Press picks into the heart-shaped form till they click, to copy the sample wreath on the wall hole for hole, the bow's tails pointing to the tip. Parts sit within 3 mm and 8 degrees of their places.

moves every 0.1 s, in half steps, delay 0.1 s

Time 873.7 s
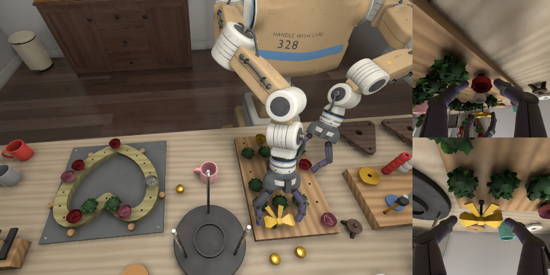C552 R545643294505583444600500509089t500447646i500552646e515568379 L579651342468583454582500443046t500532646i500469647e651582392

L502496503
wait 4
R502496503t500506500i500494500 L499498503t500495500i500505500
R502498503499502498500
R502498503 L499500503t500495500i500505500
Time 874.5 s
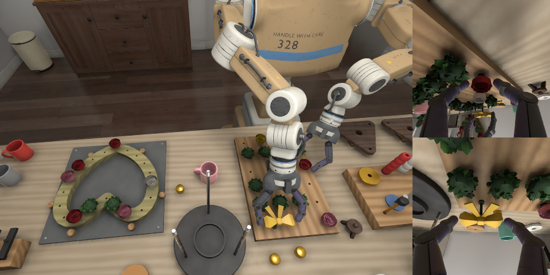C552 R545643294505583444600500509084t500450646i500550646e515568379 L579651342468583454582500443042t500529646i500471647e651582392

Ri500494500 Lt500495500i500505500
Ri500494500 Lt500495500i500505500
Rt500501500 L502496503t500501500i500501500
Rt500504500i500492500 Lt500489496i500517494
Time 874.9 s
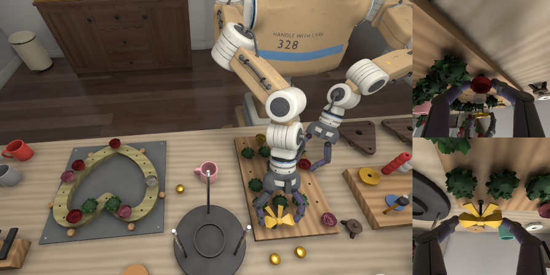C552 R545643294505583444600500508076t500452646i500544646e515568379 L579651342468583454582500443034t500525646i500474647e651582392

Rt500518499i500473496 Lt500477491i500533485
Rt500531495i500456488 Lt500468485i500544476
R500492504t500535493i500452484 L501494502
R500470504t500538491i500450482 L501480502t500469485
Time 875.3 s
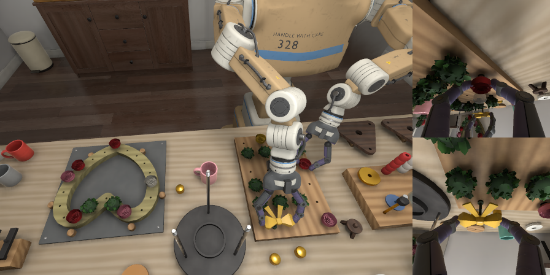C552 R545643294505583444600500508071t500454646i500542646e515568379 L579651342468583454582500443030t500524645i500477646e651582392

R500444504 L502462503
R506422510 L502448503500498500500
R515414523500498500500 L502438503500494500500
R533430550 L512430505502490499500
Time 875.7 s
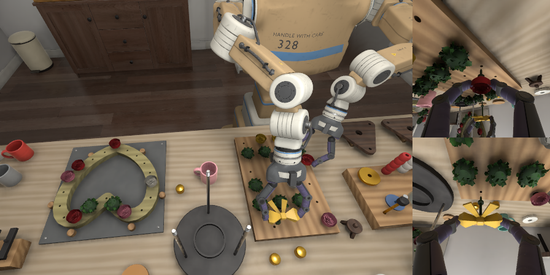C552 R546631295505583444600499508071t500454646i500542646e514563380 L579643342469583453583500444030t500523645i500477646e651578392

R549460576e494462510 L526432506502486499500
R560484588e503468510 L546442509500484500500
R564494590 L559456511500486500500e538462502
R563498588501498502500 L566468511500486500500e546462504
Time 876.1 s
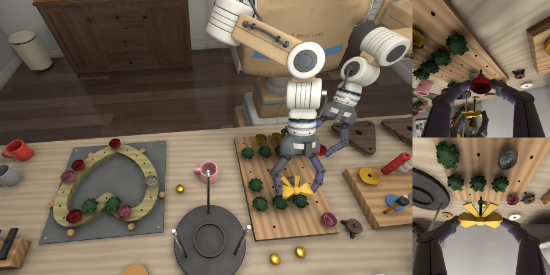C552 R555624310505582443600499509071t500454646i500542646e511554383 L585631343473583451588500452030t500523645i500477646e653570392

R553500578 L559476511500488500500e540466505
R533500550 L536486507e525478504
L514494504
R502498503 L501498502502498499500
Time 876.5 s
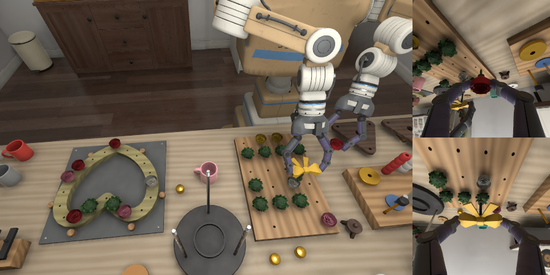C552 R564624322505582443600500509071t500454646i500542646e514550384 L595627344476583449591500458030t500523645i500477646e662563393

R499498503502500499500
hold
hold
B500497500
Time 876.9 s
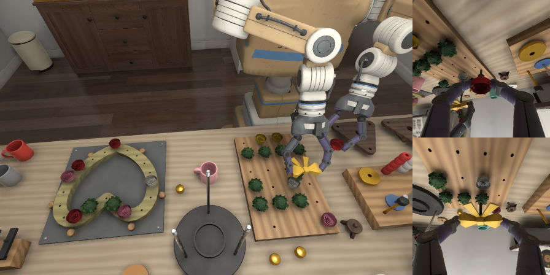C552 R564624322506583444600500509071t500454646i500542646e514550384 L594627344477583449591500459030t500523645i500477646e661563393

B500490500
B499481500
B499473500
B498466500
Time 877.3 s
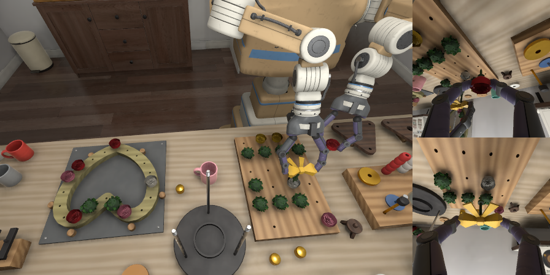C552 R559624322505583444600500509071t500454646i500542646e510550384 L590627344477583449591500459030t500523645i500477646e657563393

B498460500
B498453499
B498446499
B497441500
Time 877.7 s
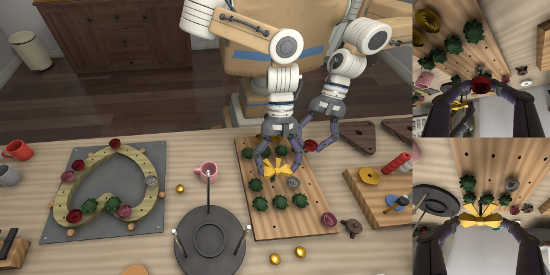C552 R539624321505583444600500509071t500454646i500542646e489550383 L569627343477583449591500459030t500523645i500477646e635563392

B497436500
B497433499
B497427499
B496426499
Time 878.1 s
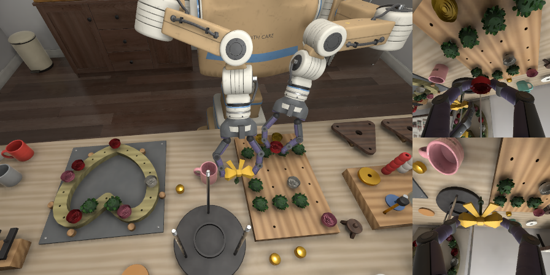C552 R511624320505583444600500509071t500454646i500542646e461550381 L541627342477583449591500458030t500523645i500477646e608563390

B496425499
B497424499
R501496502 B497424500
B497426500
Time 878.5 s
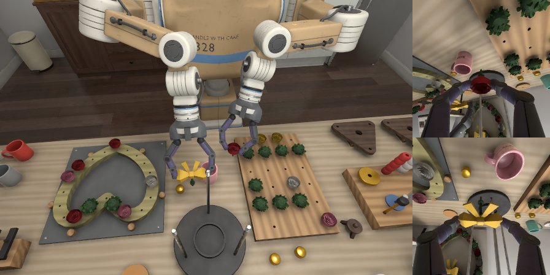C552 R483624319505583444600500509071t500454646i500542646e437550381 L513627341477583449591500458030t500523645i500477646e584563389

B496427499
B496431499
B497433500
B498437500
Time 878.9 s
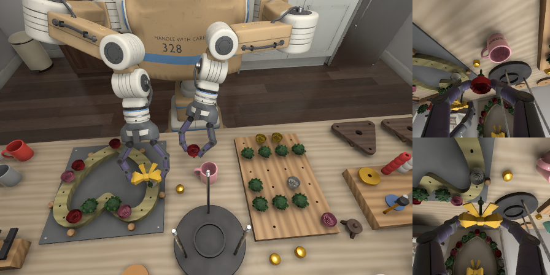C552 R450624317505583444600500509071t500454646i500542646e401550379 L481627339477583449591500458030t500523645i500477646e548563388

B498443499
B497450499
B497456500
B498463500
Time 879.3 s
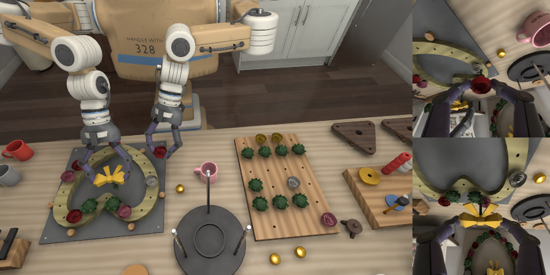C552 R430624316505583444600499509071t500454646i500542646e384550379 L461627338477583450591500458030t500523645i500477646e530563387

B499470500
B499478500
B500485500
hold
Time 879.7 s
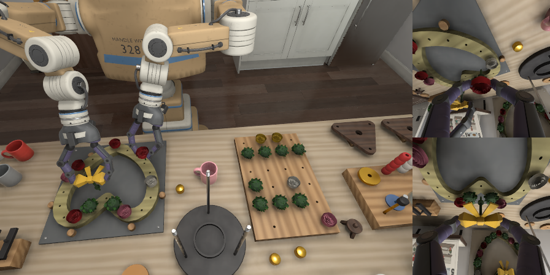C552 R419624316505583444600499509071t500454646i500542646e371550378 L449627338477583450591500458030t500523645i500477646e518563386

hold
hold
hold
hold
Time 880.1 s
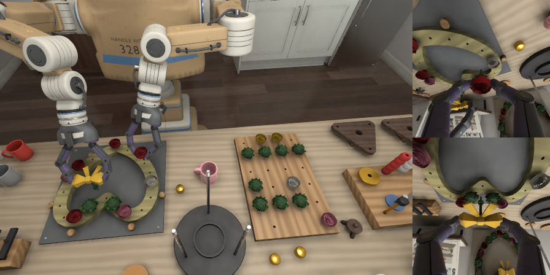C552 R419624316505583444600500509071t500454646i500542646e369550378 L449627338477583450591500458030t500523645i500477646e516563386

hold
hold
R506520499 L503532498
R509542495 L508566493
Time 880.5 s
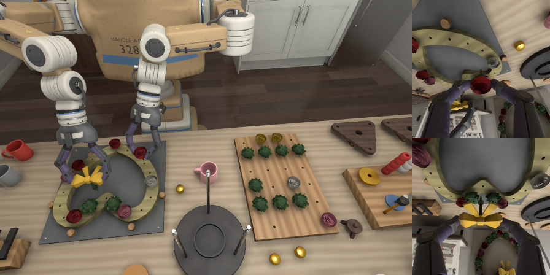C552 R418624316505583444600500509071t500454646i500542646e369550378 L449628338477583449591500458030t500523645i500477646e516563386

R506548494 L507574496
R502536499500498500500 L504556500
R500520504 L502530503
hold
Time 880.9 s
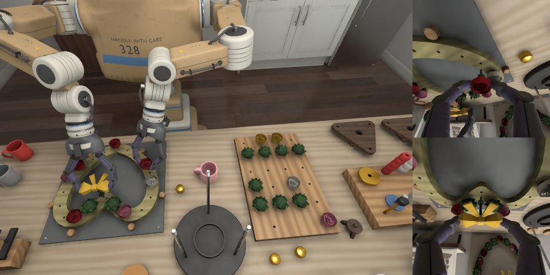C552 R419634315505583445600500509071t500454646i500542646e371556376 L450642336477583450591500458030t500523645i500477646e517572385

hold
hold
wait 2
R498498501 L499498503
L497498502
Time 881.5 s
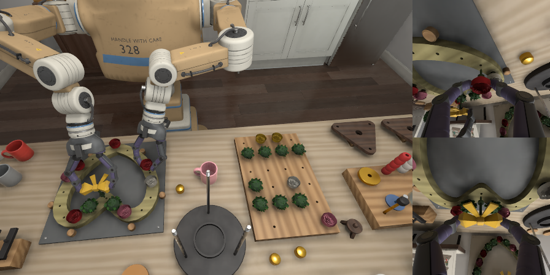C552 R419634315506583444600500510071t500454646i500542646e370557376 L450642337477583450591500458030t500523645i500477646e517573385

hold
hold
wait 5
R502504503 L502504503
R504510503 L505512504
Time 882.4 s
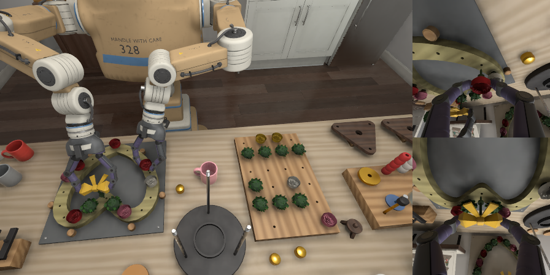C552 R419634315506583444600500510071t500454646i500542646e370557376 L449642336477583450591500458030t500523645i500477646e516573385

R504516503 L505518504
R502518503 L502518503
R500512504 L502512503
hold
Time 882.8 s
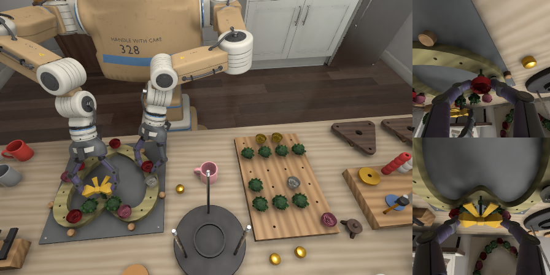C552 R420638315505583444600500509071t500454646i500542646e371559375 L450646337477583450591500458030t500523645i500477646e517575385

hold
hold
R501506502 L501506502
R501514502 L501514502
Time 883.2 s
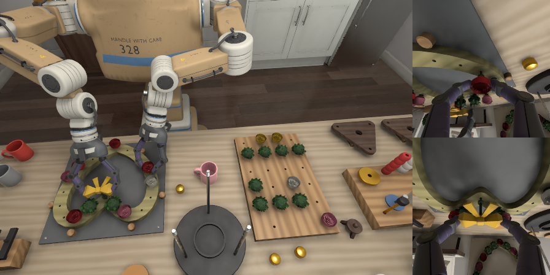C552 R420638315506583444600500510071t500454646i500542646e371559375 L450647337477583450591500458030t500523645i500477646e517576385

R501518502 L499518503
R501518502 L499516503
R500518504 L500516504
R501522502 L502520503
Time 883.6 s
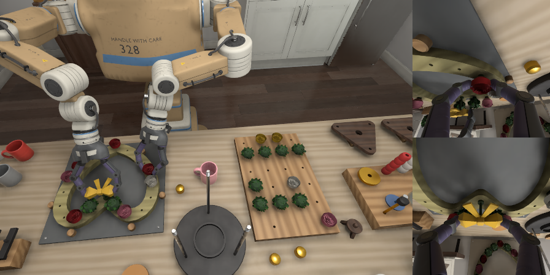C552 R420641315506583444600500509071t500454646i500542646e371561375 L450649337477583449591500458030t500523645i500477646e517578385

R501524502 L502522503
L500522504502500499500
R500522500503500501500
hold
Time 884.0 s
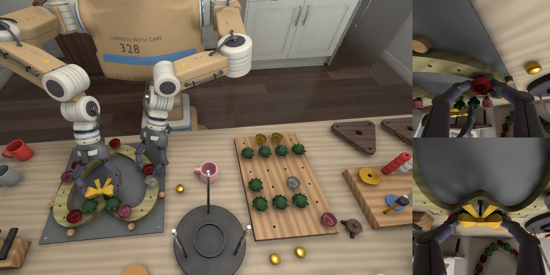C552 R420642315506582443600500509071t500454646i500541646e371562374 L450650336476582448591500458029t500523645i500477645e517579385

hold
R498512501t500519498i500473495 L502510503t500484495i500524492
R498504501t500501500i500500501 L502502503t500501500i500501500
R498502501t500498500i500502500 L500500504t500502500i500498500
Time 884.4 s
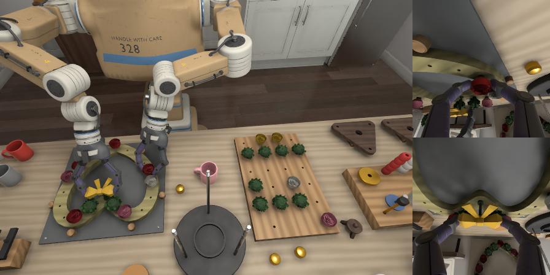C552 R420641315505582443600500509071t500453646i500541646e371562374 L450650337476582448591500458030t500523645i500477645e517579385

R499500503501498502500t500496500i500503500 L500498504t500504500i500497500
R500482504500488500500t500494500i500507500 L500478504t500506500i500495500
R502464508500478500500i500508500 L500452504t500506501i500494501
R507458512500474500500t500500501i500505500 L504430503500502500500
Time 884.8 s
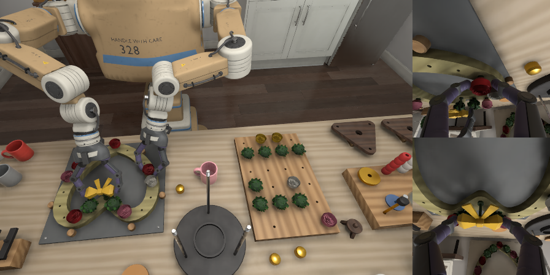C552 R420641314507583445599500513080t500449646i500545646e370562375 L450649336477583449591500458038t500528645i500472646e517578385

R515464515500472500500e479478507 L512424493500504500500i500498501
R521470518500472500500e483480507 L534434474500506500500
R526478522500472500500t500501500e487488505 L553454459500508500500
R529484523500472500500e490494503 L567472447500508500500
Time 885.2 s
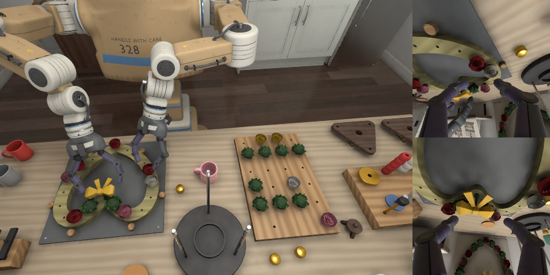C552 R423634318519583447594500534085t500449646i500550646e364556376 L454634333475583450590500455047t500532646i500468647e523569386

R532490524500472500500 L569488443500508500500
R532494525500472500500 L567496447498508501500
R528496526500472500500 L559498453498506501500
R519496517499482498500 L537498472
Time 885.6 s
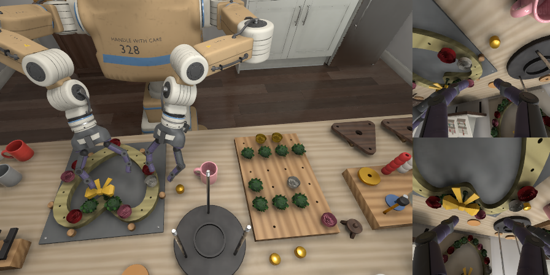C552 R429632322527583451587501550085t500449646i500550646e363555377 L466632323472583451587500451046t500532646i500468647e530569387

hold
R499498503
R497498502500500500500
R499498503
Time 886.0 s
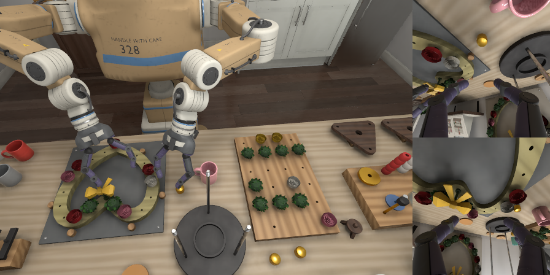C552 R432632324532582453583500556085t500449646i500550646e362555377 L471632319471583451586500450046t500532646i500468647e532569388

hold
hold
hold
hold
L499498503 B500502500
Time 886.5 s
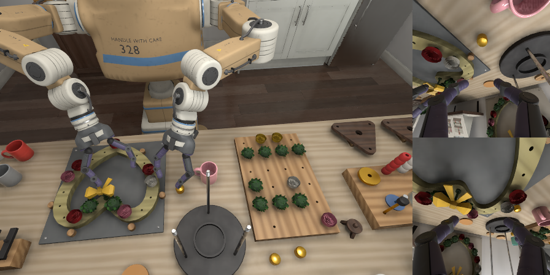C552 R432632324532583453582500557085t500449646i500550646e362555377 L471632319472583451587500450046t500532646i500468647e532569388

B501510500
R501498502 B502521500
L506498503500500500500 B502532501
B503542501
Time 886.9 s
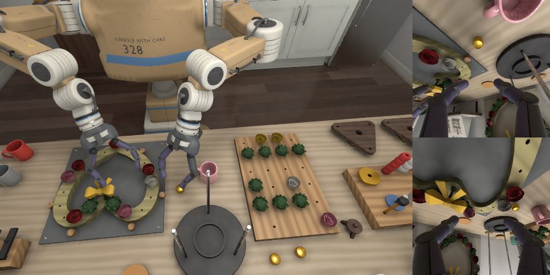C552 R437632323532582453582500557085t500449646i500550646e366555377 L476632319472583451587500450046t500532646i500468647e536569388

B504551501
B505559502
B505564502
B505568502
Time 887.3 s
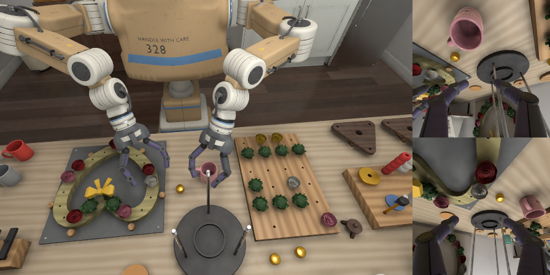C552 R460632324532583453582500557085t500449646i500550646e387555377 L499632319472583451587500450046t500532646i500468647e556569389

B505570502
B505571502
B505568502
B505564502
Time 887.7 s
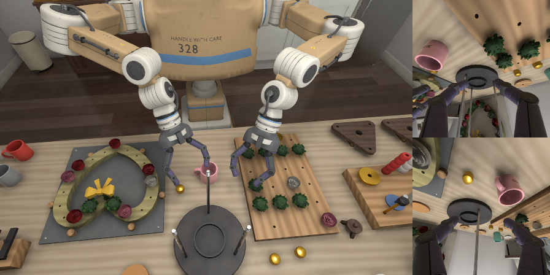C552 R489632324532583454582500557085t500449646i500550646e416555377 L529632320472583451587500451046t500532646i500468647e585569390

B505558501
B504549501
B503541501
B502530501
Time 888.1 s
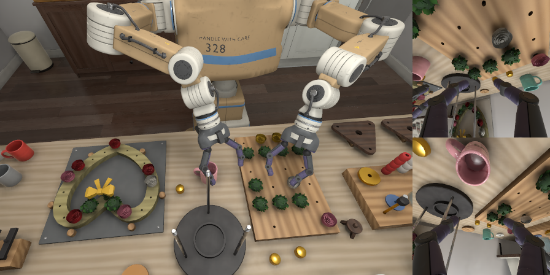C552 R513632324532583454582501558085t500449646i500550646e440555377 L552632320472583451587500451046t500532646i500469647e609569390

B502519501
B501508500
hold
hold
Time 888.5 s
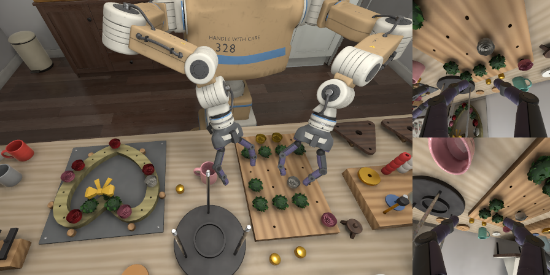C552 R520632324532583454582500558085t500449646i500550646e449555377 L559632321472583451587500451046t500532646i500468647e618569390

hold
L502498503
hold
hold
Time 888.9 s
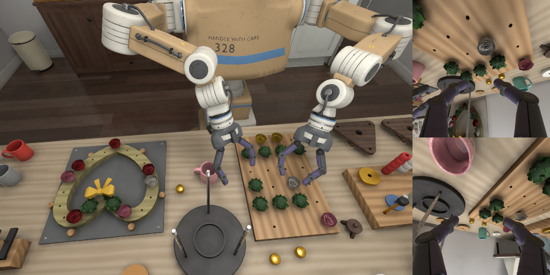C552 R520632325532583454582500558085t500449646i500550646e449555377 L559632321473583451587500451046t500532646i500468647e619569391

R501498502i500498501 L501498502
R513498502t500511500i500487501 L508498493
R526498501 L515498482
R536498498t500510500i500488500 L520502478
R540502498t500505500i500490500 L522504474
